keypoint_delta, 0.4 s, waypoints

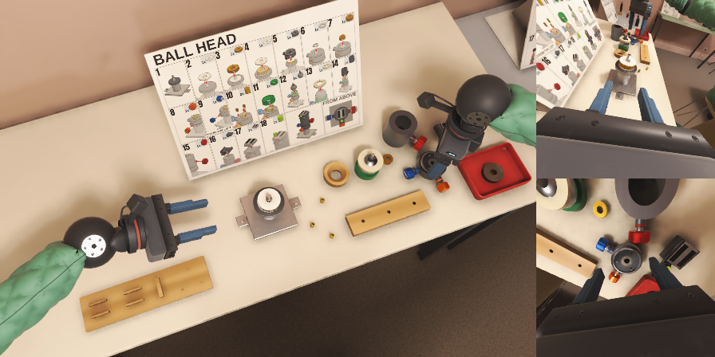R 366 889 410, -2 100 -5, 43 5 90, 79. L -119 842 260, 88 35 32, 35 0 -94, 45. Camera 950, 0 93 37, 100 0 0

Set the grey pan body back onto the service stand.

R500538500501501500500500501 L500500500
